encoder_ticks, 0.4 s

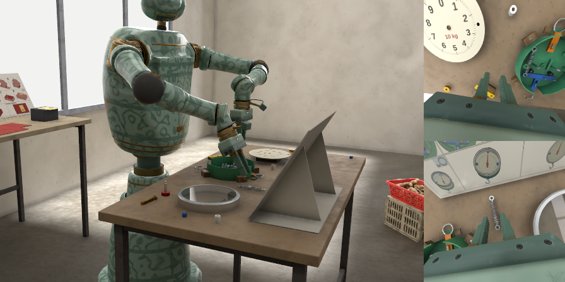R joints 79 45 -103 112 58 -78 105, 500 -194 62, 50 0 -87, 1 -100 1, 25. L joints 85 33 -99 119 105 -99 115, 368 105 106, 0 1 -100, -7 -100 -1, 22. Torso joints 343. Base. Camera 987 -1523 458, -41 89 -21, 91 42 2
2941,2561,881,3325,2710,1162,3240,25,3018,2420,922,3406,3238,922,3352,22,343,0,0,2048

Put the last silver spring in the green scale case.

3021,2448,907,3046,3178,1104,2950,25,3018,2420,922,3406,3238,922,3353,22,343,0,0,2048
